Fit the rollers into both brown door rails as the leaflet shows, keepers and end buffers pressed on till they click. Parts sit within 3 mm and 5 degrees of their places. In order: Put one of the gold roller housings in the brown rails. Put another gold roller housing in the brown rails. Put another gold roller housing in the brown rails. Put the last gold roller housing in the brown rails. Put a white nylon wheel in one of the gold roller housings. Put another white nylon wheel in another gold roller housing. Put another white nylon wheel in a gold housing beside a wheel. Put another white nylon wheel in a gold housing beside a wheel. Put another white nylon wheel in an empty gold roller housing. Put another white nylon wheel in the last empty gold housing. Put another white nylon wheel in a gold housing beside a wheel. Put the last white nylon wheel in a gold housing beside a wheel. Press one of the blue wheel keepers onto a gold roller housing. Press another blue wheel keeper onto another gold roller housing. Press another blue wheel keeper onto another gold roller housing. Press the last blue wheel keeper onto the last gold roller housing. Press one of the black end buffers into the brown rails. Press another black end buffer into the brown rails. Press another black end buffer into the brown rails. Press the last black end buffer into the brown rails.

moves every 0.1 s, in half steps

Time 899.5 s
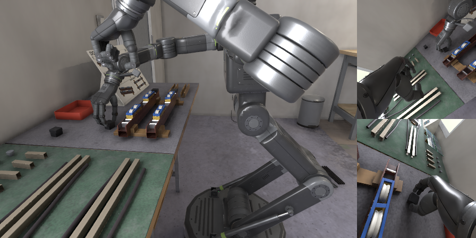C523 R433578439500600499452499413032t515523625i524571625m506570626r490540566l479539560e487520525 L465522382500600500595500468019t516477607i517430608m506457574r490460566l478461559e541511332

Rt500505500i500495500m500494500
R502498502t500505500i500495500m500494500
Rt500501500i500499500m500498500
Rt501512497i499496499m500495498r500500499l500500499
Rt502523493i499491497m499490495r500500497l500500497
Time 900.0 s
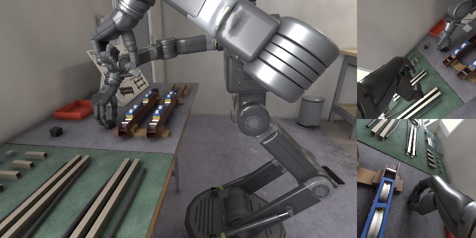C523 R433578439500600499452499413026t515526625i524567625m506566626r490540565l479539559e487521525 L465522382500600501595500468019t516477607i517430608m506457574r490460566l478461559e541511332

Rt503530489i498487496m499486494l501500497
R502496500m499486494r500500497
R502480500t503529490i498485496m500485494r500500497l501501497
R502458500
R505428493500498500500r500500497
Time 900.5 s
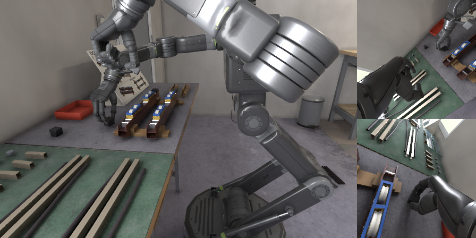C523 R433573439500600499452499413024t515527624i523566626m507566626r491540560l479540555e487519525 L465522382500600501595500468019t516477607i517430608m506457574r490460566l478461559e541511332

R515414480500496500500r499500497l500500498
R537428455500488500500
R561456436502482500500r500501498l500500498
R586478433502478500500
R599484441500478500500e500484482
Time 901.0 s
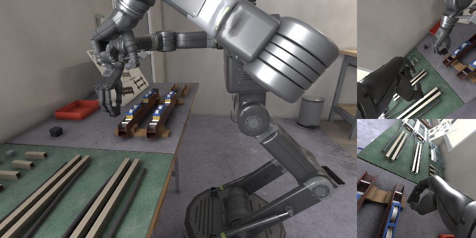C523 R446561426500600500463500407024t515527624i523566626m507566626r491541557l479540552e487512520 L465522381500600501595500468019t516477607i517430608m506457574r490460566l478461559e541511332

R606486450498478500500r499501499l500501499e500484488
R609488454498478500500e500484486
R609488458500480500500
R604490462500480498500r500501499l500501499
R583500467500484498500
